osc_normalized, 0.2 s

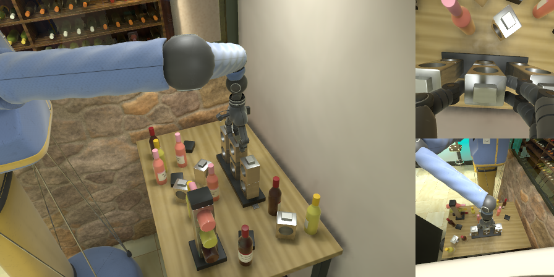R 836 -135 209, 0 0 -100, 1 100 0, 62, tips 0 -42 176, 15 42 178, -15 42 178. Base. Camera 464 -1070 1010, 20 77 -61, 95 -31 -8

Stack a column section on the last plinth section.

[0.001, 0.000, -0.029, -0.006, 0.008, 0.000, 0.38, 0.000, 0.000, 0.000, 0.000, 0.000, 0.000, 0.000, 0.000, 0.000, 0.000, 0.000, 0.000]
